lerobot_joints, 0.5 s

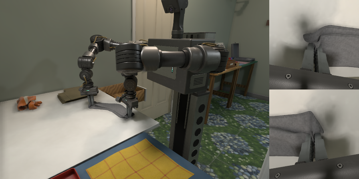R joints 102 39 -126 103 -60 8 -88, 495 -307 796, -7 4 -100, 87 -49 -8, 6. L joints 94 -8 -109 116 -65 -9 36, 337 -41 796, 1 -11 -99, 7 -99 11, 5. Torso joints 657. Base. Camera 686 685 1235, -45 -83 -33, -88 47 0
{"right_j1.pos": 102.4, "right_j2.pos": 38.7, "right_j3.pos": -125.6, "right_j4.pos": 103.1, "right_j5.pos": -60.5, "right_j6.pos": 8.0, "right_j7.pos": -88.2, "right_grip.pos": 5, "left_j1.pos": 94.2, "left_j2.pos": -7.5, "left_j3.pos": -109.2, "left_j4.pos": 116.4, "left_j5.pos": -65.3, "left_j6.pos": -8.8, "left_j7.pos": 35.8, "left_grip.pos": 4, "t1.pos": 657.4, "forward.pos": 0.0, "left.pos": 0.0, "turn_left.pos": 0.0}

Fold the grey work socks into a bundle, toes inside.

{"right_j1.pos": 103.4, "right_j2.pos": 38.8, "right_j3.pos": -125.2, "right_j4.pos": 104.0, "right_j5.pos": -61.5, "right_j6.pos": 8.5, "right_j7.pos": -87.6, "right_grip.pos": 0, "left_j1.pos": 95.3, "left_j2.pos": -7.4, "left_j3.pos": -108.2, "left_j4.pos": 117.3, "left_j5.pos": -65.8, "left_j6.pos": -7.7, "left_j7.pos": 36.7, "left_grip.pos": 4, "t1.pos": 657.1, "forward.pos": 0.0, "left.pos": 0.0, "turn_left.pos": 0.0}
